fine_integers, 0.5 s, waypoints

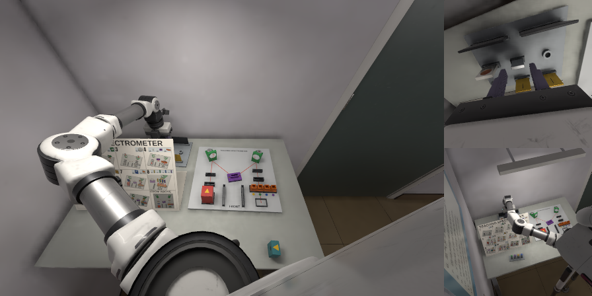R 864 59 78, -1 1 -100, -41 -91 0, 47. Base. Head -20 48. Camera 244 -27 655, 63 -23 -74, -34 -94 0
86380,5884,7762,-30689,6543,116,4742,0,0,0,-3483,8361

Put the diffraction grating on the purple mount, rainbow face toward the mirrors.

86369,5904,5041,-30688,6538,112,4742,-15,-2,0,-3498,8367
